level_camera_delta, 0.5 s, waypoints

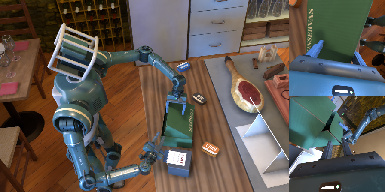R 0 1394 1022, 43 -9 90, -74 -60 29, 30. L 93 1383 1193, -12 97 -23, -98 -8 16, 84. Base. Camera 2381, -5 72 69, 100 7 0

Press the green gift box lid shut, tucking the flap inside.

R495504487519531522500 L489526501496500480499 B500500500
